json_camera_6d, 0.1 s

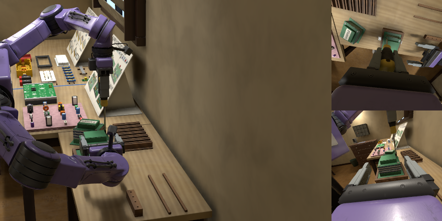R -205 93 1665, -27 -34 90, 96 -8 26, 94. L -205 -62 1765, -2 94 35, 28 34 -90, 32. Base. Camera 1591, 2 -94 -35
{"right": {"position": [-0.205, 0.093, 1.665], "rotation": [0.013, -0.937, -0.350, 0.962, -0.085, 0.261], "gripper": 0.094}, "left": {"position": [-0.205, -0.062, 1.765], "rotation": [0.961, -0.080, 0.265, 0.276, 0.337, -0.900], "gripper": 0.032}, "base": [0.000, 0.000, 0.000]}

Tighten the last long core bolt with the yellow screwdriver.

{"right": {"position": [-0.205, 0.093, 1.665], "rotation": [0.013, -0.937, -0.350, 0.962, -0.085, 0.261], "gripper": 0.094}, "left": {"position": [-0.205, -0.060, 1.766], "rotation": [0.966, -0.076, 0.247, 0.258, 0.340, -0.904], "gripper": 0.000}, "base": [0.000, 0.000, 0.000]}
